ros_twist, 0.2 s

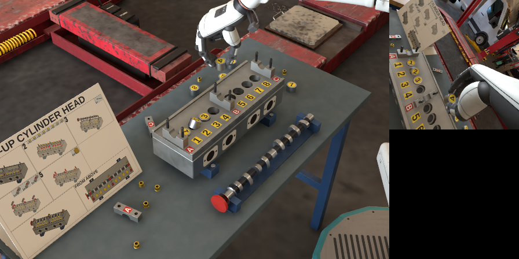R 699 -180 261, -12 -14 -98, 99 -14 -10, 26, tips 22 41 177, 34 88 178, 8 89 178, -14 61 80, -31 59 72. Base. Camera 691 1104 1178, 5 -73 -68, -100 -7 0

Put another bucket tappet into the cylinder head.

twist: {linear: {x: 0.038, y: 0.188, z: 0.018}, angular: {x: 0.02, y: 0.03, z: -0.05}}
gripper: {position: 0.011}
thumb: {thumb_x: 0.000, thumb_y: 0.000, thumb_z: 0.000}
index: {index_x: 0.000, index_y: 0.000, index_z: 0.000}
middle: {middle_x: 0.000, middle_y: 0.000, middle_z: 0.000}
ring: {ring_x: 0.000, ring_y: 0.000, ring_z: 0.000}
little: {little_x: 0.000, little_y: 0.000, little_z: 0.000}
cmd_vel: {linear: {x: 0.000, y: 0.000}, angular: {z: 0.00}}
